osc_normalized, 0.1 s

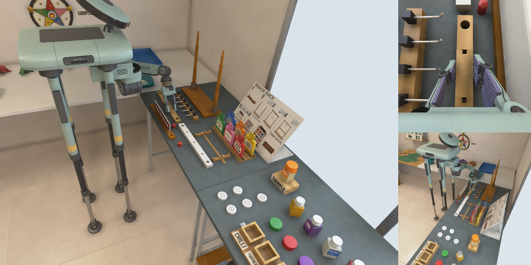R 478 -11 828, -1 -57 -82, -100 1 1, 36. Base. Camera -57 -1323 1772, 39 68 -62, 89 -44 9

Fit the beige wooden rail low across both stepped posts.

[-0.003, -0.003, 0.019, 0.000, 0.000, 0.000, 1.00, 0.000, 0.000, 0.000]
